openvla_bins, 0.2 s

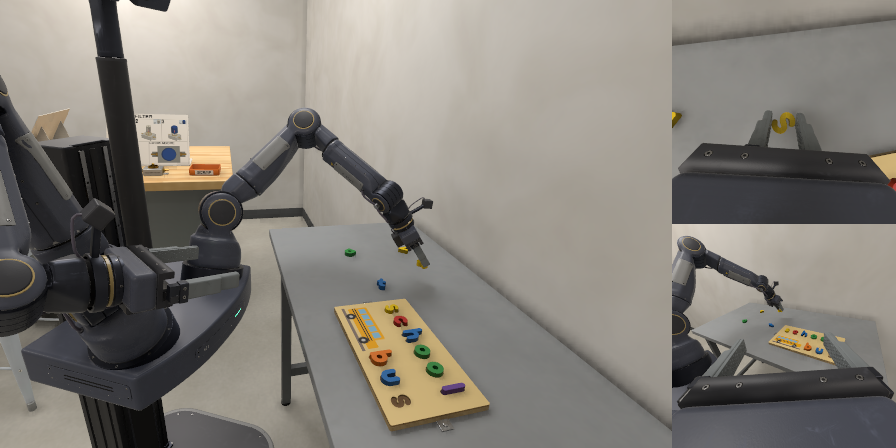R -186 61 546, 69 -6 72, 70 26 -66, 110. L 253 102 1086, 52 79 33, 3 37 -93, 32. Base. Camera 558, 5 -93 -36

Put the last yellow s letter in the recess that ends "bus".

128 128 128 128 128 128 255 121 137 104 125 155 139 0 128 128 128
